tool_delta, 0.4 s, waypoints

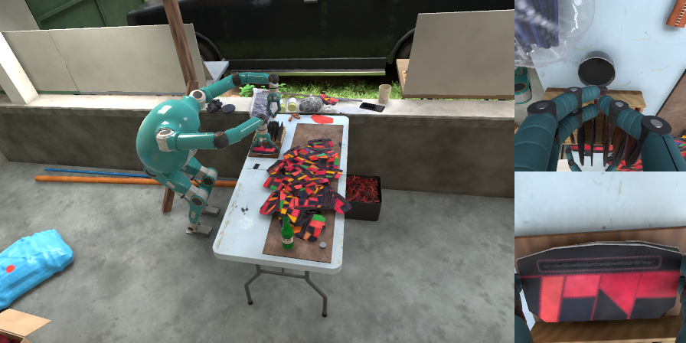R -97 1294 1663, 0 100 0, -97 0 23, 126, tips 0 -88 137, 12 87 138, -12 88 138. L -23 1219 1960, -7 94 -33, 97 -1 -23, 0, tips 0 6 144, 12 -9 146, -12 -9 146. Base. Camera 1312, -7 66 75, 99 11 0

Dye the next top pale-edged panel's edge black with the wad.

R500500499500500500500t500503502i500499500m500499501 L500500500500500500501t500477486i500518491m500518491 B500500500
